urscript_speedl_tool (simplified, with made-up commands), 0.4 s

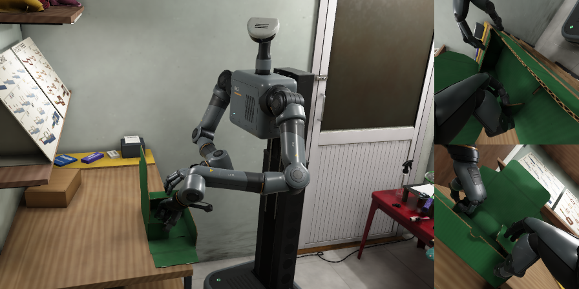R -128 728 1431, -46 88 -11, -81 -47 -35, 65, tips 17 9 125, 27 89 125, 6 92 124, -16 87 121. L -165 767 1232, -43 86 -27, 39 -9 -92, 0, tips 18 -29 109, 24 -44 105, 6 -45 63, -14 -43 56. Base. Camera 807, 1 34 94, 100 -4 0

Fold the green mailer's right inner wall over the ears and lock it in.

right: speedl(in_tool([-0.003, -0.004, 0.016, 0.44, -0.23, -0.43]), a=5)
right: rq_move(123)
right: set_thumb([0.000, 0.021, 0.000])
right: set_index([-0.002, -0.016, -0.001])
right: set_middle([0.000, -0.014, 0.000])
right: set_ring([0.001, -0.009, 0.000])
left: speedl(in_tool([0.000, 0.000, 0.000, 0.00, 0.00, 0.00]), a=5)
left: rq_move(255)
left: set_thumb([0.000, 0.000, 0.000])
left: set_index([0.000, 0.000, 0.000])
left: set_middle([0.000, 0.000, 0.000])
left: set_ring([0.000, 0.000, 0.000])
set_base([0.000, 0.000, 0.000])
